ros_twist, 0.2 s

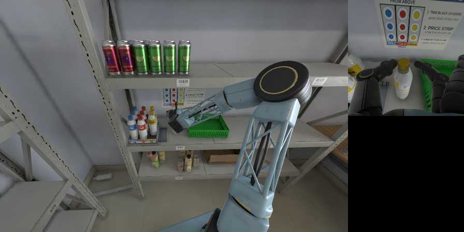R 796 -55 1152, 92 -26 -29, -27 -96 1, 43, tips 0 -35 176, 30 125 157, 0 32 178, -30 125 157. Base. Head -15 34. Camera 26 179 1651, 80 -22 -56, -27 -96 0

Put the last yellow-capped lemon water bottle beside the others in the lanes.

twist: {linear: {x: 0.001, y: 0.006, z: -0.001}, angular: {x: -0.03, y: -0.08, z: -0.67}}
gripper: {position: 0.043}
thumb: {thumb_x: 0.000, thumb_y: 0.000, thumb_z: 0.000}
index: {index_x: 0.000, index_y: 0.000, index_z: 0.000}
middle: {middle_x: 0.000, middle_y: 0.000, middle_z: 0.000}
ring: {ring_x: 0.000, ring_y: 0.000, ring_z: 0.000}
cmd_vel: {linear: {x: 0.000, y: 0.000}, angular: {z: 0.00}}
head: {pan: 0.00, tilt: 0.00}
